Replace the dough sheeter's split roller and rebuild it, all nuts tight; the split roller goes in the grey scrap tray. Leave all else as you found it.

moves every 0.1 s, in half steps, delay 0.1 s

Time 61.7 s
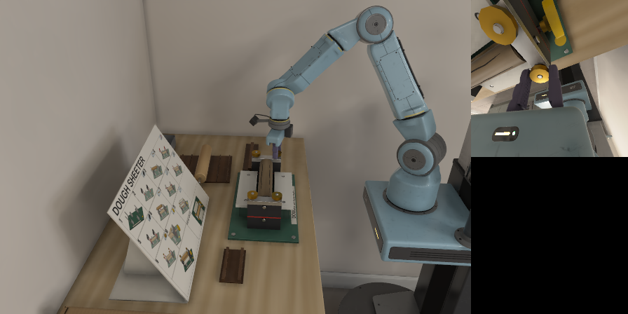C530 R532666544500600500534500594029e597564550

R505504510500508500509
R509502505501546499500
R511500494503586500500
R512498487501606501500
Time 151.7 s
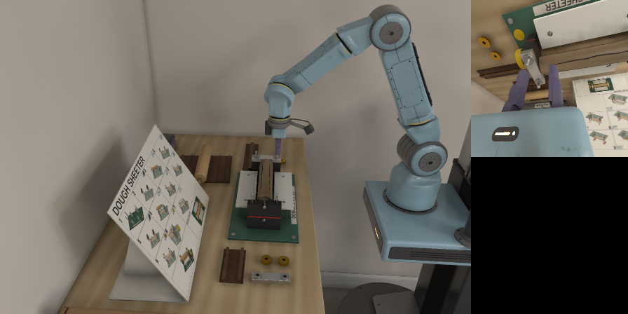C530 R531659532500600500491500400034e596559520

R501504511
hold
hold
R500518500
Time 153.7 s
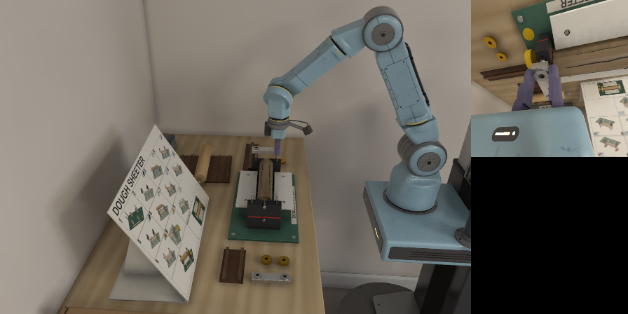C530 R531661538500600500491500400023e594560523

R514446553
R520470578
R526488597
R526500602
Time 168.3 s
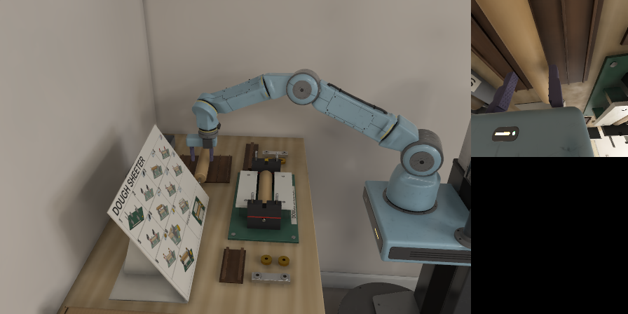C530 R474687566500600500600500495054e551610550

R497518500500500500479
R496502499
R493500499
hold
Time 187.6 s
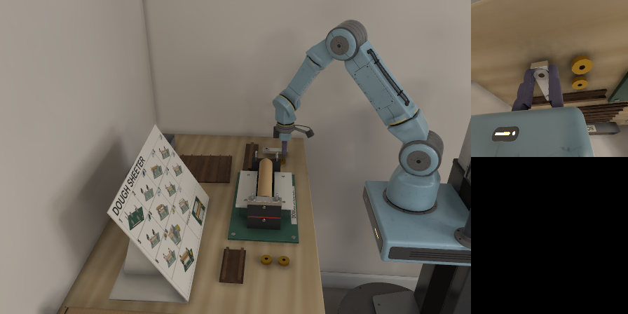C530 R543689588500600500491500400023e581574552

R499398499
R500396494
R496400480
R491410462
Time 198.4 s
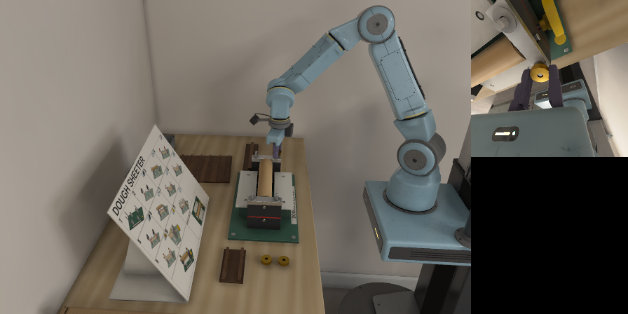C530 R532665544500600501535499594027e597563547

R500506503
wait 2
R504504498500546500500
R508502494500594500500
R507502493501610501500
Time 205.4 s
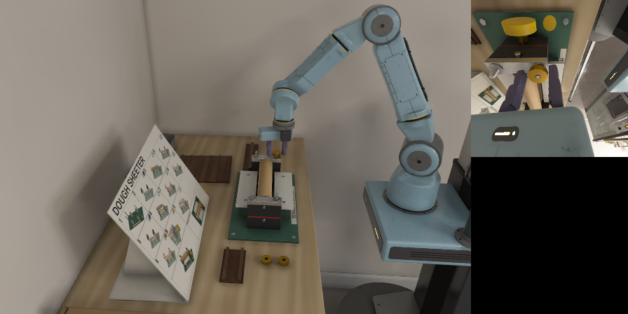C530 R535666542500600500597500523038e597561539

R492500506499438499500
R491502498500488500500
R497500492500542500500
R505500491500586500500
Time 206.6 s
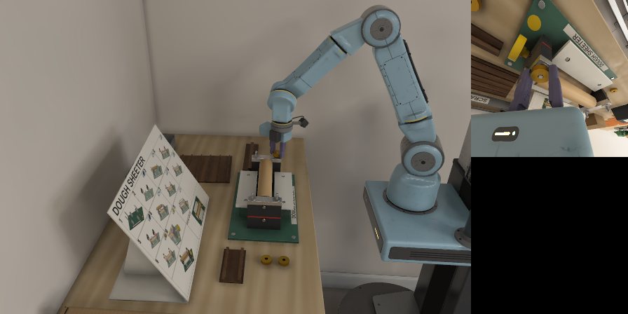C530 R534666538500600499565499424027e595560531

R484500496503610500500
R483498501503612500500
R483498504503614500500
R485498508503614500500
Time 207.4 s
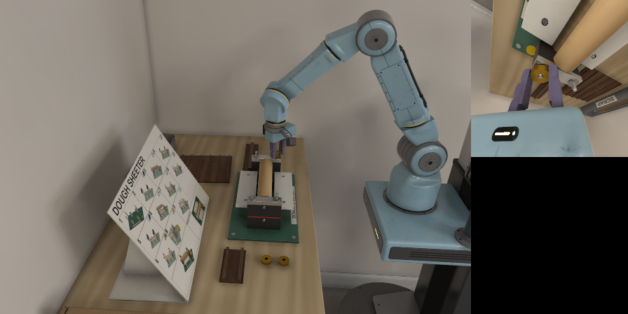C530 R528666539500600499416499447027e589563520

R498498517501616499500
R501498517501618499500
R505498515501616499500e487512461
R509498514500618497500
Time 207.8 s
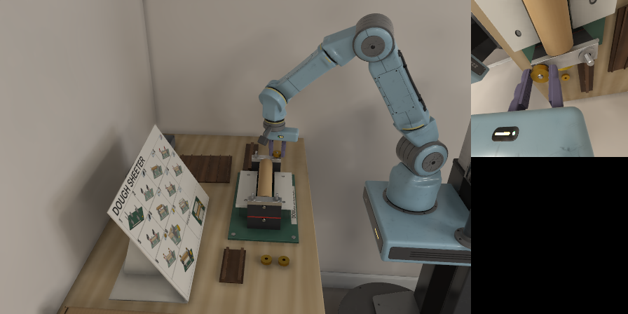C530 R528666542499600499406500533027e587564514

R510498512500616497500
R513498509500620497500
R514498505500618497500
R516498501500616497500
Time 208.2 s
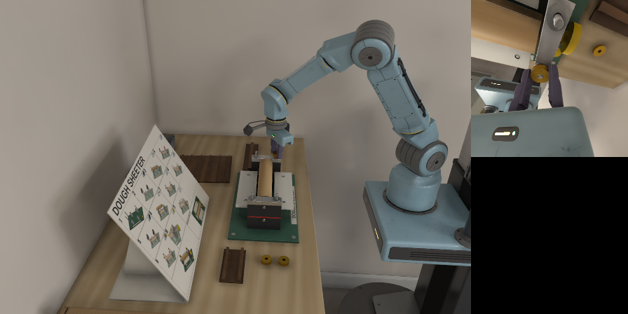C530 R530666544500600500468500595027e585567505

R514498497499616499500
R514498494499618499500
R511498491499608499500
R507498493499566499500
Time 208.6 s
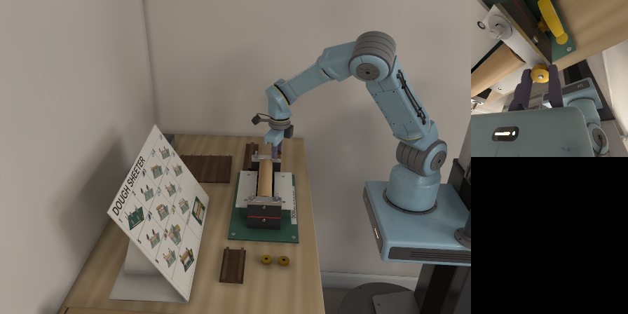C530 R533666544500600500554500584027e582572494

R501498496500522500500
hold
hold
R503498500500498500511
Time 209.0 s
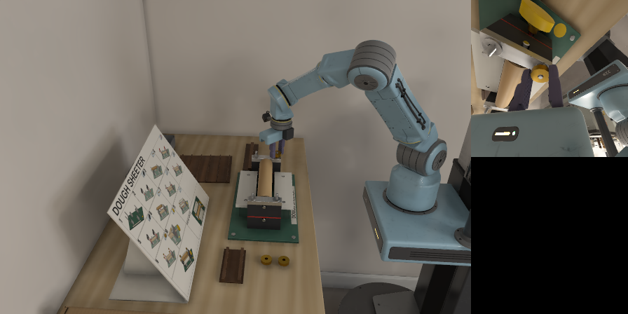C530 R534666544500600500577500564027e580574489

R504498504500490500500
R500500508500448500500
R492502512500404500500
R483500509500386500500
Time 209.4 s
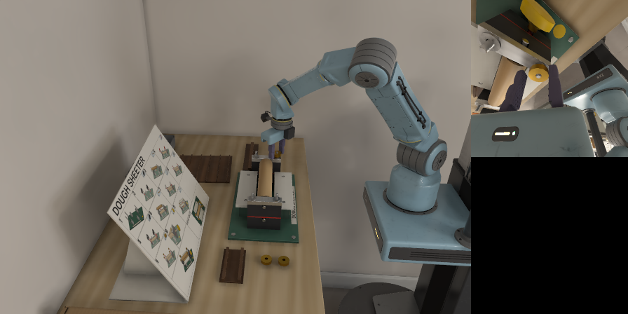C530 R534666544500600500565500576038e581573492

R482498505500382500500
R483498501500384500500
R481498497499384501500
R483500492500384500500
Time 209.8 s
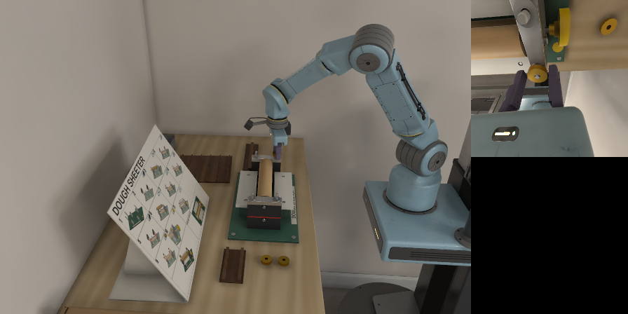C530 R530666545500600500482500598038e584568504

R485500489500382500500
R488500486500382500500
R492500485500384500500
R496500483500384500500
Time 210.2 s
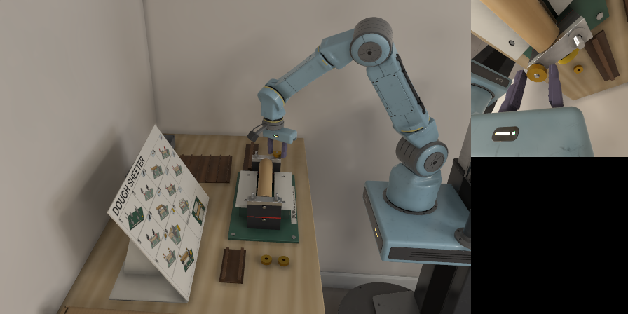C530 R527666543500600500412500547038e585566512

R499500483500382500500
R503500481499384499500
R508500483499384499500
R512500487500382500500
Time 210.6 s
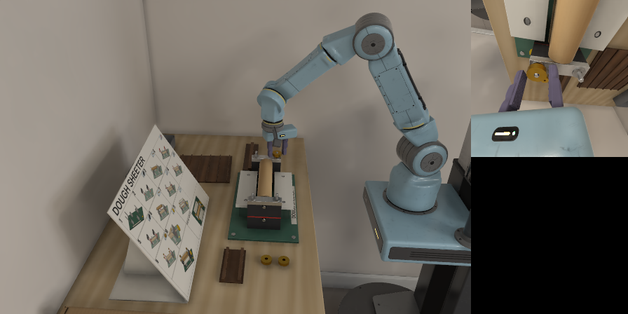C530 R527666539500600500408500461038e588564518

R515500489500382500500
R517500491500384500500
R518500495500386500500
R517500499499388499500
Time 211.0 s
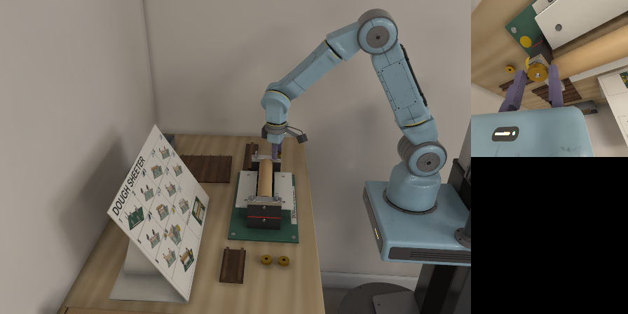C530 R530666537500600500472500404038e592562524

R516500504499388499500
R517500508500388500500
R516500509500394500500
R512500511499392499500
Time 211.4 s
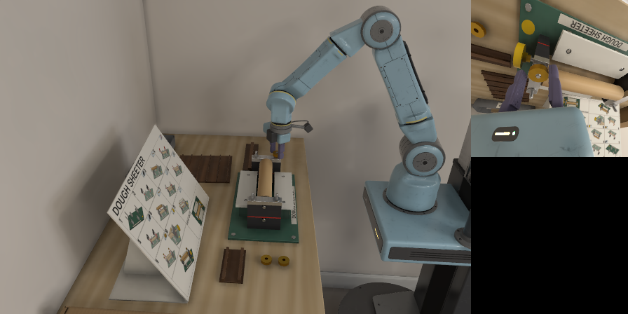C530 R533666537500600500554500416038e595560529

R508502515499392499500
R506502517500394500500
R504500517500396500500
R499500516499394499500
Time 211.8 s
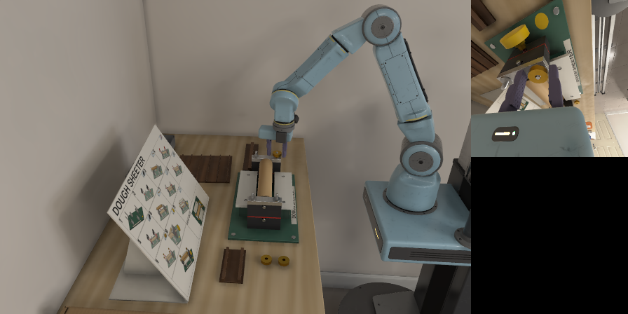C530 R536666540500600500598500482038e597560535

R495500517499394499500
R492500515499402499481
R492500506499438499500
R493500496500488500500
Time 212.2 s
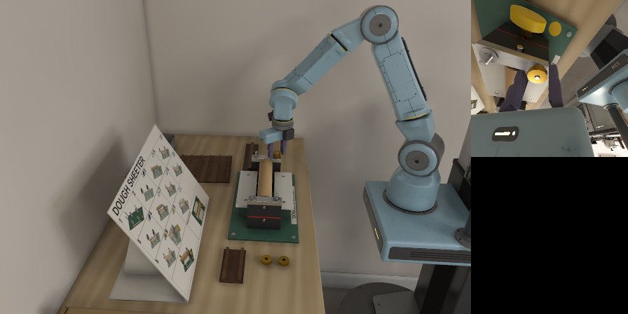C530 R535666544500600500582500557035e597562542

R501500493500544500500
R505500491500586500500
R504500487501606501500
R501500487501608501500
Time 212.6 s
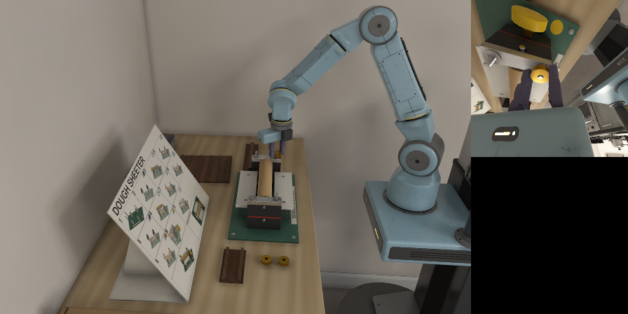C530 R534666542500600500593500536027e597561540

R498500487501610501500
R495500487501610501500
R492500488501608501500
R490500491501608501490
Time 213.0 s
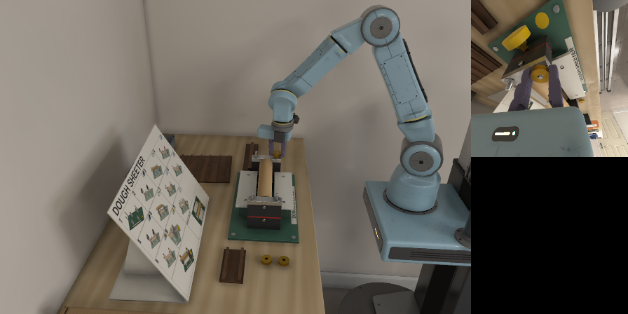C530 R534666540500600499590499457027e596561534

R488500492501606501500
R486500495501612501500
R483498498503612500500
R483498501503612500500
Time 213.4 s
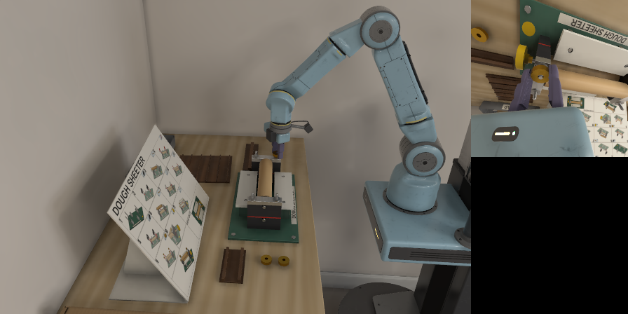C530 R533666538500600499529499404027e594561529

R483498504503614500500
R483498506503618500500
R485498511503618500500
R488498513503616500500
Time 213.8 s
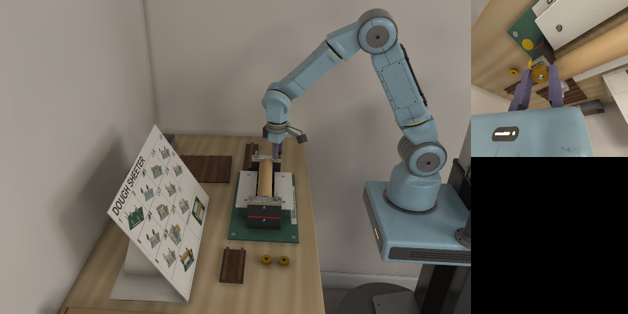C530 R530666538500600499446499416027e591562523

R491498516503616500500
R494498516503620500500
R498498517501618499500
R501498517501616499500
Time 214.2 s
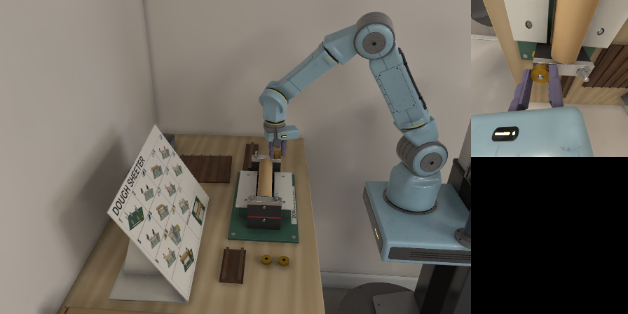C530 R528667540500600499401499490027e588564517

R505498515501618499500
R508498515500620497500
R510498512500616497500
R512498508500598497500e488512459
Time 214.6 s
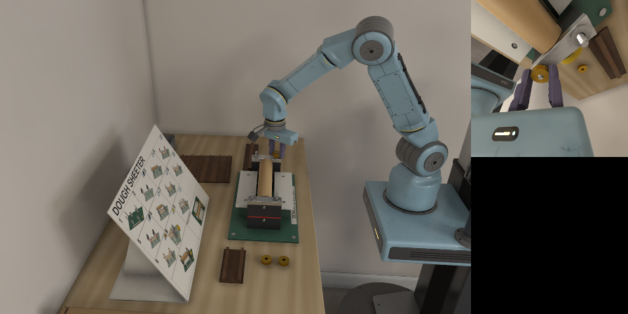C530 R528667543499600500429500571027e586565511

R510498504500580497500
R509498502499572499500
R510498501499566499500
R500500500500498500500
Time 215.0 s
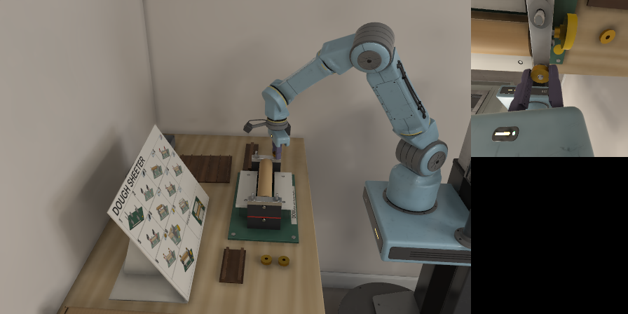C530 R530667544500600500486500599027e584568503

hold
hold
hold
hold
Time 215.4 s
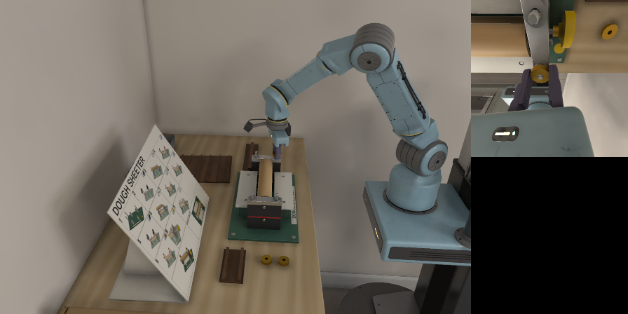C530 R530667544500600500487500599027e584568503

R501500499500514500500
R503500500500530500500
R503500500500528500500
hold
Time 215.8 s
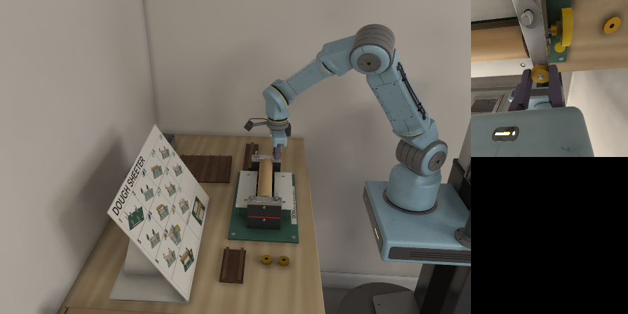C530 R531667544500600500498500600027e583568502

hold
R501500499500506500513
hold
hold
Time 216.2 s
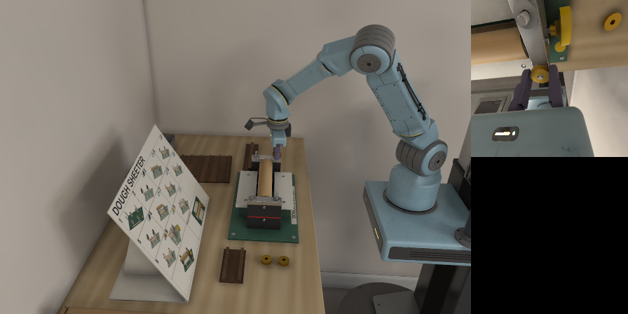C530 R531667545499600501501499600031e583568501

hold
hold
hold
R497472503500474500500
R492446509500444500500
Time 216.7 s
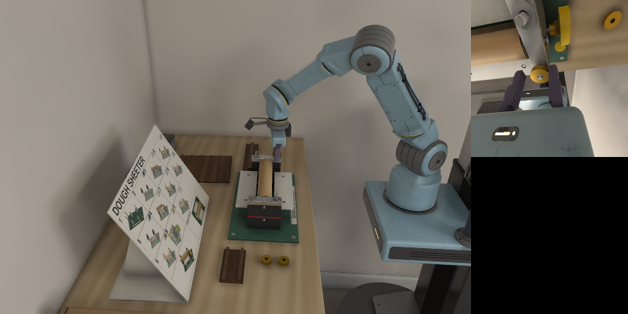C530 R531667545500600501502499600040e583568501

R487452529500422500503
R482474546500404500500
R481490556500400500500
R484496559500402500500
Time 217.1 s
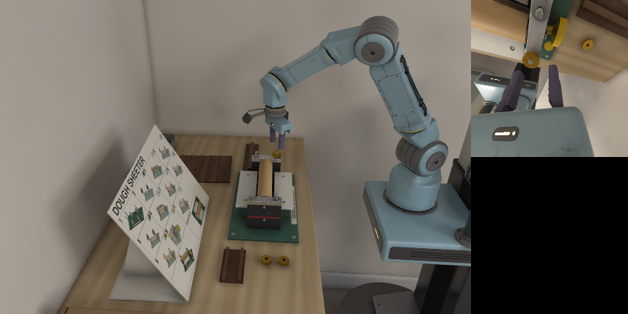C530 R528658550499600500448499585043e587565510

R486500557500404500500
R488502557500400500500
R492506553500400500500
R495516547501398499500
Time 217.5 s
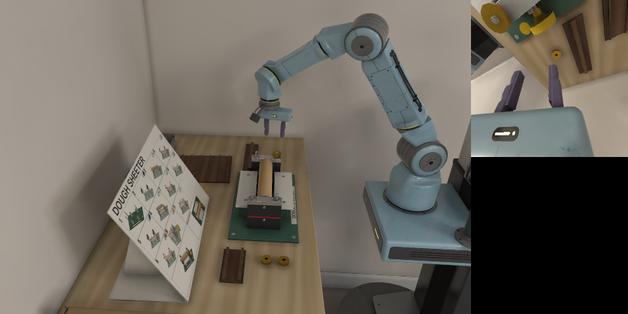C530 R525657563500600500404500526043e585565523

R499530540503396500500
R504548528500392500500
R508566515500392500500
R510586504500392500500
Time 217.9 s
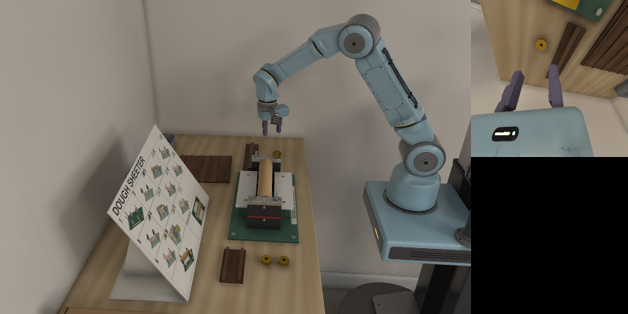C530 R525664572500600500414500449043e583568534

R514596497500392500500
R514590497500406500500
R511570497501428501500
R506536497501462501500
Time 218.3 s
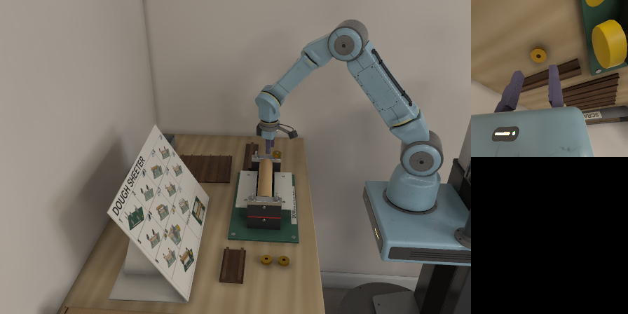C530 R527683572500600500475500403043e578574545

R501508499
R500498500
hold
hold
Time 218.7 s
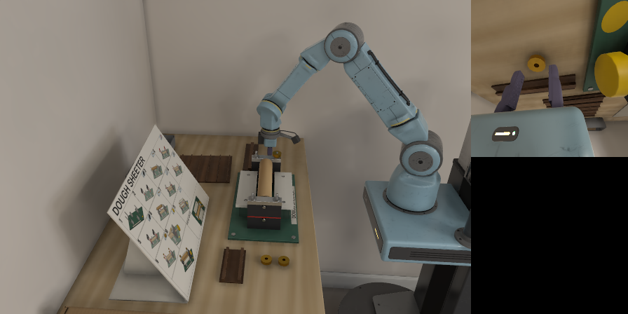C530 R528688572499600500492500400043e577575547

R501520501
R503538506499500499500
R502530504
R500512503500500500476
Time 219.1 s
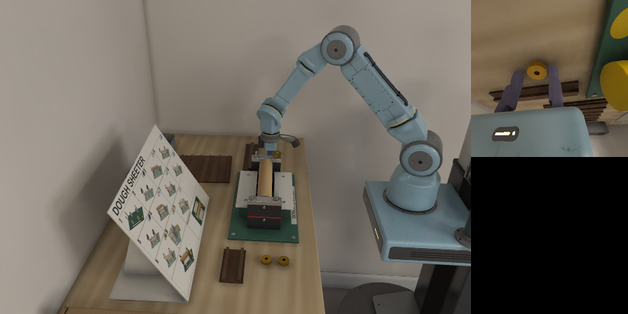C530 R529693572500600500492500400043e575578548

R500504506
R502502510
R502500507
hold
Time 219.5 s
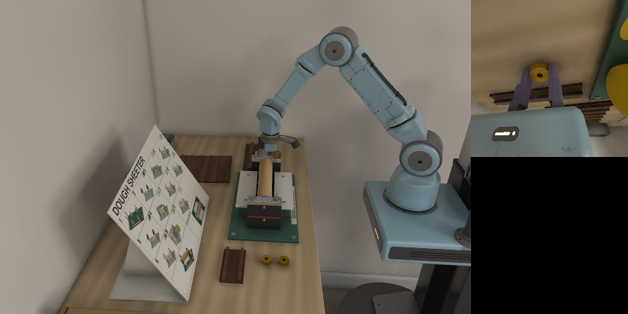C530 R529694574500600500492500400027e575579550

hold
hold
R503468500500482500500
R506434500500460500490
R507406501500442500500
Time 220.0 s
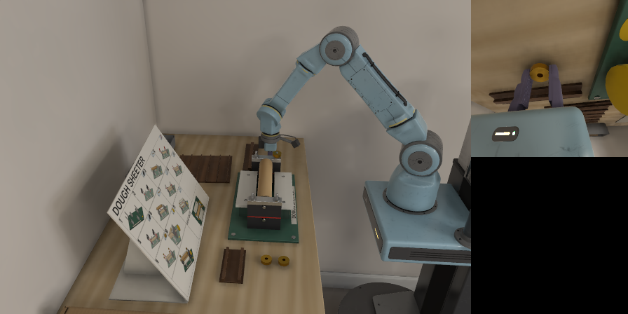C530 R529692574500600500497500400027e576577550

R507396501499432499500
R505392494499420499500
R502398486500408500500
R495422473500398500500
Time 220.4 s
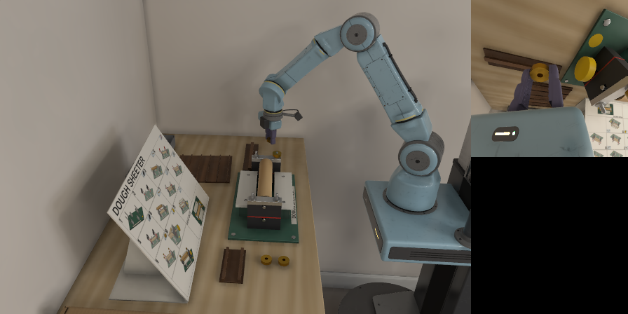C530 R530669573500600500548500412027e590567549

R486442462499388499500
R480468454499388499500
R475482447499388499500
R469492442499388499500
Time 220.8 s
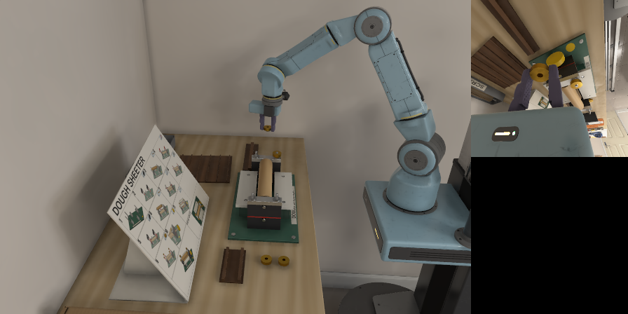C530 R527656566500600500597500474027e597563548

R465500441499388499500
R463502439500390500500
R463504442500390500500
R471522457499398499500
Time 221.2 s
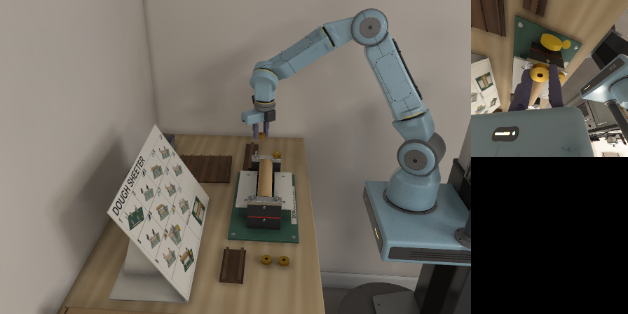C530 R520655552500600500582500557027e593565549

R478538474499414499500
R488528489497450500500
R496510496499482501500
R500500500500498500500
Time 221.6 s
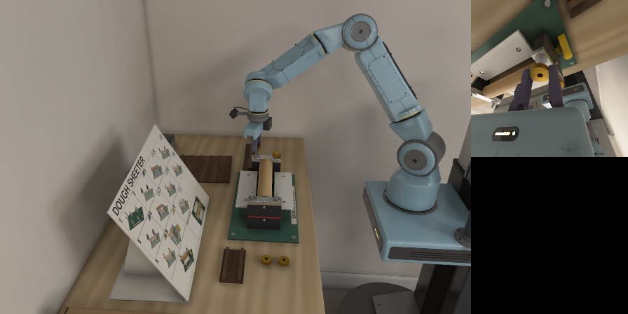C530 R515660545500600500535500594027e587570552

hold
hold
hold
R503504500
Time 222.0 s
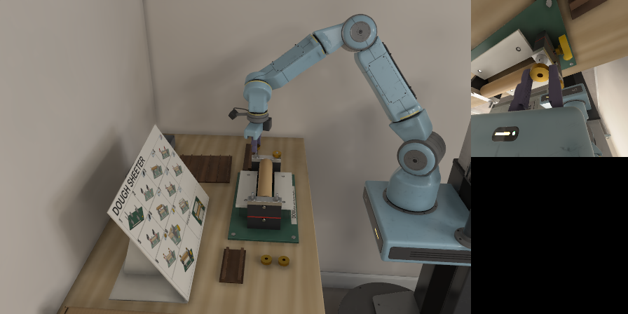C530 R515660545500600500534500594027e587570552

R506508500
R503510500
R500510500
R500510500
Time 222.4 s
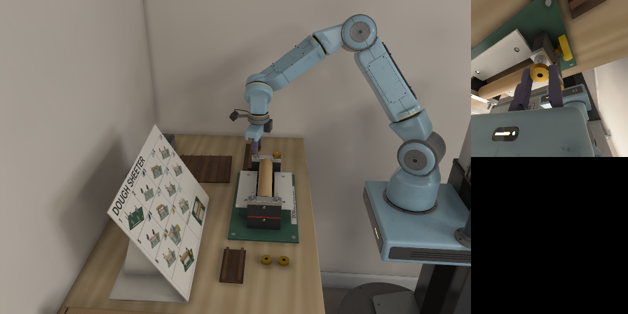C530 R516662545500600500534500594027e587570553

R500510500
R500512500
R500512500
R500510500
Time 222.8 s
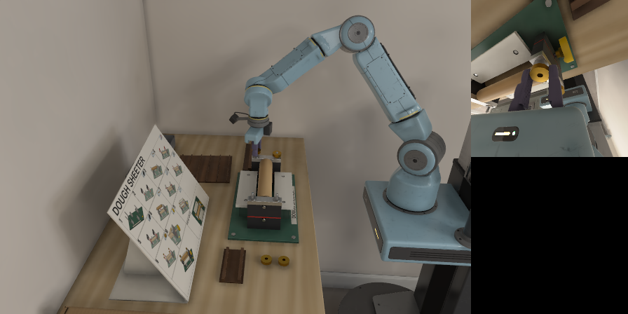C530 R516665545500600500534500594027e586571553

R501506501
hold
hold
R506502497500544500500
R510500495501590501500
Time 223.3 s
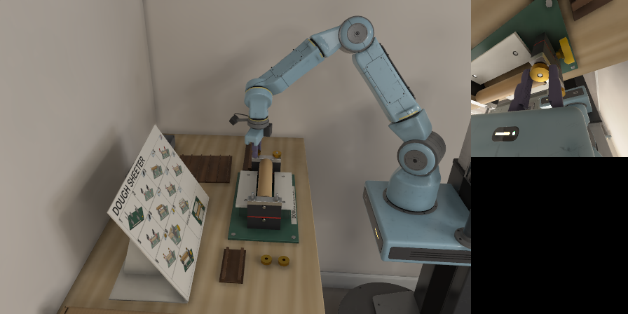C530 R516665545500600500534500594027e586572553

R510500492501608501500
R508500491501608501500
R504500490501606501500
R501500490501604501500
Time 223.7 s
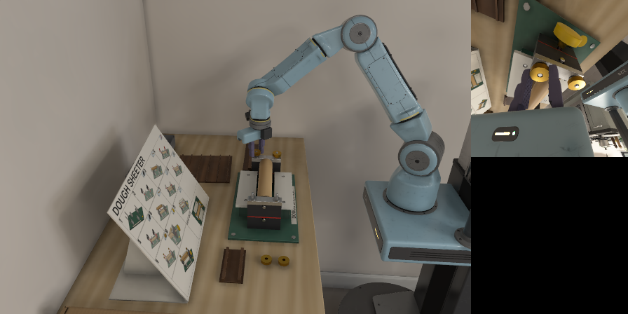C530 R517665543500600500589500547027e586569547

R498498490501604501500
R497498492501606501500
R494498492501608501500
R493498493501610501500
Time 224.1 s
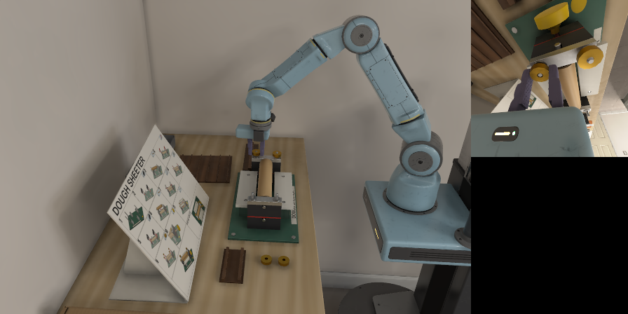C530 R517666541500600499595499469027e585568539

R491498495504614501500
R490498496503612500500
R489498501501610501500
R487498502503612500500
